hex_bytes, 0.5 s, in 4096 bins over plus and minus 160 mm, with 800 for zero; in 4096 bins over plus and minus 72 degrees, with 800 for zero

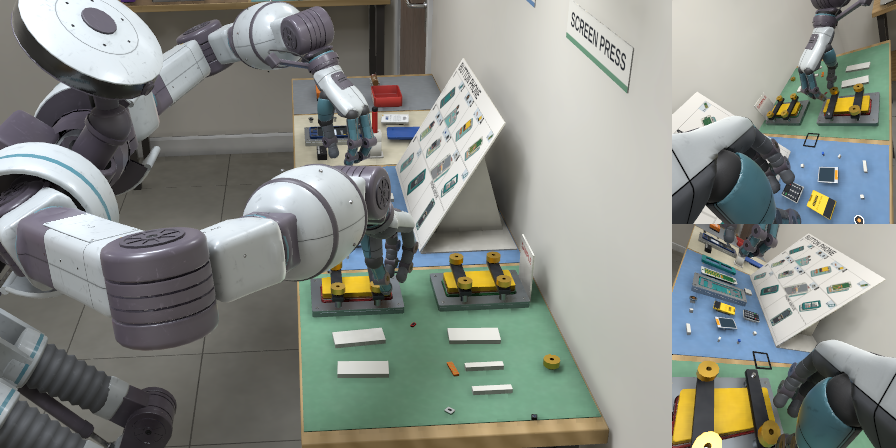R 74 775 1331, 3 100 4, 56 -5 83, 26, tips 12 37 152, 34 84 155, 9 83 154. L 2 676 1657, -1 100 0, -73 -1 68, 30, tips 22 -33 153, 34 -83 155, 9 -83 154. Camera 838, -1 45 89, 100 2 0

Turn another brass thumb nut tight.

9008738088008007FEC568697FC8028008008008008008007FF8078008008007FEBF0800800800800800800800800800
